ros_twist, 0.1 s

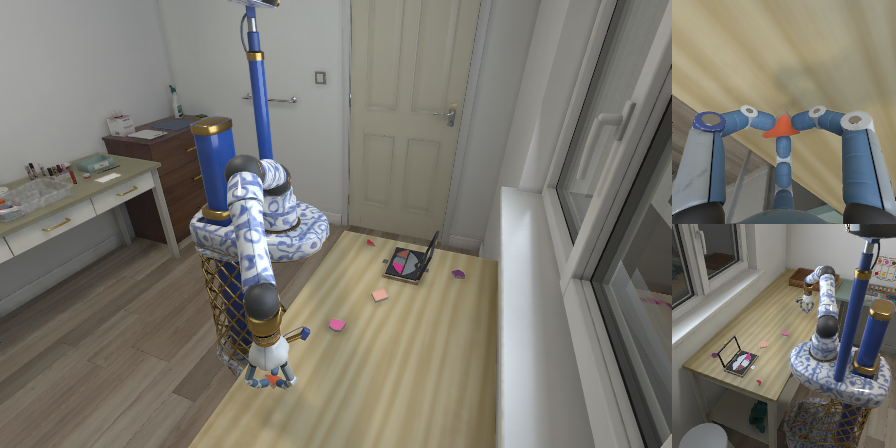R 325 -516 52, 1 0 -100, 35 -94 1, 21, tips 0 -19 132, 16 9 132, -15 8 132. Base. Camera 670 -980 809, -32 80 -50, 93 36 0

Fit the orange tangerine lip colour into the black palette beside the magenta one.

twist: {linear: {x: 0.076, y: 0.233, z: 0.078}, angular: {x: -0.03, y: -0.02, z: 0.38}}
gripper: {position: 0.005}
thumb: {thumb_x: 0.000, thumb_y: 0.000, thumb_z: 0.000}
index: {index_x: 0.000, index_y: 0.000, index_z: 0.000}
middle: {middle_x: 0.000, middle_y: 0.000, middle_z: 0.000}
cmd_vel: {linear: {x: 0.000, y: 0.000}, angular: {z: 0.00}}
